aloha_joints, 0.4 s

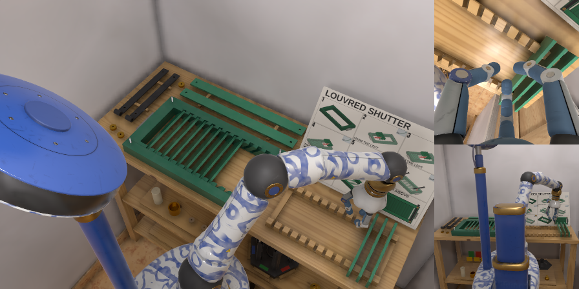R joints 16 27 -24 86 16 73 45, 471 -246 111, 0 10 -100, 3 -99 -10, 24, tips 0 -20 147, 18 10 146, -17 10 147. Torso joints 459. Base. Camera -253 -302 1220, 50 37 -78, 57 -82 -3
[0.281, 0.476, -0.421, 1.503, 0.277, 1.274, 0.785, 0.17, 0.000, -0.020, 0.147, 0.018, 0.010, 0.146, -0.017, 0.010, 0.147, 0.459, 0.000, 0.000, 0.000]

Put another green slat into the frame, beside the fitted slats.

[0.298, 0.551, -0.482, 1.492, 0.264, 1.162, 0.717, 0.16, 0.000, -0.020, 0.146, 0.017, 0.010, 0.147, -0.017, 0.010, 0.147, 0.459, 0.000, 0.000, 0.000]
